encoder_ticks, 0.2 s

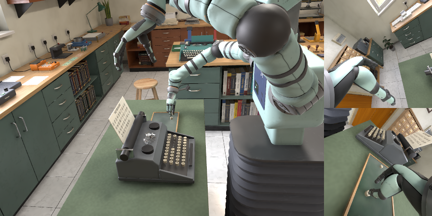R joints 49 75 -74 79 149 -54 -71, 451 -377 53, 0 0 -100, 32 95 0, 11, tips 13 23 105, 13 56 106, 6 36 62. L joints 138 72 -99 97 134 -115 115, 469 237 545, 0 0 -100, -87 -50 0, 81, tips 13 10 103, 18 -89 104, 3 -90 105. Torso joints 319. Base. Camera 306 888 746, 14 -88 -46, -99 -12 -7
2608,2901,1207,2941,3738,1434,1240,11,13,23,105,13,56,106,6,36,62,3621,2864,924,3152,3571,739,3356,81,13,10,103,18,-89,104,3,-90,105,319,0,0,2048

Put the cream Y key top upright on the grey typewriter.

2576,2861,1260,2865,3746,1354,1210,11,13,23,105,13,56,106,6,37,62,3619,2866,923,3157,3569,742,3358,81,13,10,103,18,-89,104,3,-90,105,321,0,0,2048
